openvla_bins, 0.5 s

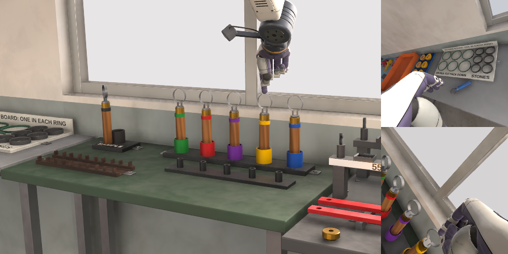R 178 -90 1432, 5 90 44, 3 -44 90, 0, tips 21 44 80, 17 51 125, 6 44 74, -10 40 66, -22 38 60. L -621 -225 1443, 4 97 22, 23 21 -95, 96, tips 15 12 123, 21 -106 124, 4 -106 125, -13 -107 122, -28 -104 102. Base. Camera 1220, -3 -98 -22

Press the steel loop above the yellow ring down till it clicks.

127 115 126 128 128 128 0 128 128 128 129 127 128 128 128 128 128 128 128 128 128 128 132 127 131 127 128 129 255 128 128 128 128 128 128 128 128 128 128 128 128 128 128 128 128 128 128
